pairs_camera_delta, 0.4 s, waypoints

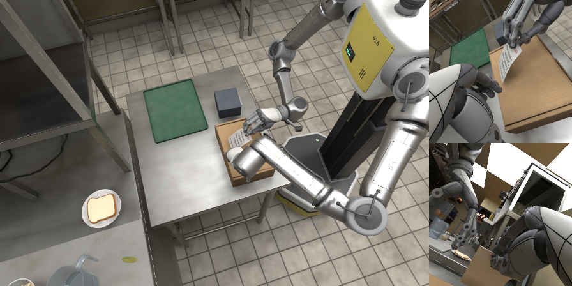R 137 -42 1150, -74 58 33, -55 -26 -79, 0, tips 18 45 133, 24 57 135, 6 56 134, -12 53 130. L 106 95 1086, 18 57 80, 42 69 -58, 98, tips 9 6 134, 25 -108 136, 6 -108 135, -11 -109 132. Base. Camera 1190, -5 -47 -88

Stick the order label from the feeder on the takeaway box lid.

R: position x=-2 y=+7 z=+11 rotation rx=+0.6 ry=-1.1 rz=-1.5 thumb thumb_x=-6 thumb_y=+12 thumb_z=-5 index index_x=-1 index_y=-7 index_z=-2 middle middle_x=+0 middle_y=-5 middle_z=-3 ring ring_x=+0 ring_y=+0 ring_z=+0 | L: position x=+1 y=-10 z=+20 rotation rx=-0.1 ry=+0.0 rz=+0.0 grip=+1 thumb thumb_x=+0 thumb_y=+0 thumb_z=+0 ring ring_x=+0 ring_y=+0 ring_z=+0 | base forward=+0 left=+0 turn_left=+0.0
